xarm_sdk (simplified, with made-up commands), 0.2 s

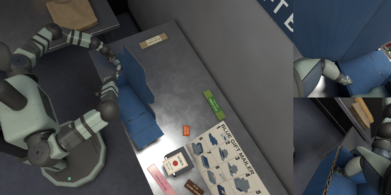R 431 110 828, -2 -12 -99, 11 99 -13, 6, tips 11 22 104, 17 40 105, 4 42 105, -11 46 102. L 531 112 879, -30 -93 -21, -88 19 44, 68, tips 4 -3 105, 17 -83 105, 3 -83 105, -10 -84 102. Base. Camera 338 -501 2097, 20 33 -92, 90 -43 4
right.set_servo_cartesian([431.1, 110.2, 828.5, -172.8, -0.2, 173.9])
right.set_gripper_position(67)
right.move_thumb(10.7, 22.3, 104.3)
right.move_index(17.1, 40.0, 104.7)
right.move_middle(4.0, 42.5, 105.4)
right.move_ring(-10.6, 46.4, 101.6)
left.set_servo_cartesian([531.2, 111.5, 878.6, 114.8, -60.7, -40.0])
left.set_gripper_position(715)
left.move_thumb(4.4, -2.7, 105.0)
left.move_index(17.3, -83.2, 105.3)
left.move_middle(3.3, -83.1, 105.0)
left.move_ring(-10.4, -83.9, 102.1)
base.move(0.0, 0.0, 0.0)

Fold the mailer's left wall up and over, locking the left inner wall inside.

right.set_servo_cartesian([430.0, 109.0, 828.1, -172.6, -0.2, 173.8])
right.set_gripper_position(0)
right.move_thumb(13.4, 26.9, 103.6)
right.move_index(17.0, 36.8, 103.4)
right.move_middle(4.1, 39.1, 103.7)
right.move_ring(-10.6, 46.5, 101.6)
left.set_servo_cartesian([538.9, 162.1, 882.4, 115.7, -61.0, -41.0])
left.set_gripper_position(678)
left.move_thumb(1.8, -5.6, 104.9)
left.move_index(17.2, -83.2, 105.3)
left.move_middle(3.3, -83.2, 104.9)
left.move_ring(-10.4, -82.5, 102.7)
base.move(0.0, 0.1, 0.0)
